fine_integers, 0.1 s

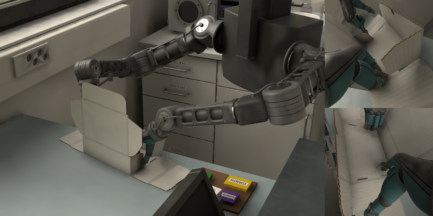R 552 -288 44, -7 -12 -99, 47 87 -14, 73, tips 16 -12 123, 15 107 123, 6 44 74, -10 40 66. L 541 -42 18, 21 3 -98, -27 96 -3, 0, tips 18 -38 124, 20 -51 124, 4 -51 124, -12 -50 121. Base. Camera 1294 1048 859, -55 -71 -43, -79 62 -1
55203,-28834,4382,-7663,-29994,2092,7256,1560,-1239,12274,1542,10669,12326,605,4365,7415,-1000,4017,6609,54141,-4183,1790,-3998,28953,59,0,1759,-3759,12430,2017,-5057,12431,407,-5124,12384,-1236,-5050,12141,0,0,0

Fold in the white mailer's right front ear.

54692,-33187,4281,-6204,-30319,2056,7034,1604,-1147,12281,1542,10569,12326,607,4364,7406,-1013,3999,6648,53567,-3522,-417,-3968,29041,422,0,1621,-5195,11914,2012,-4481,12222,418,-4978,12308,-1247,-5051,12149,-3,0,0
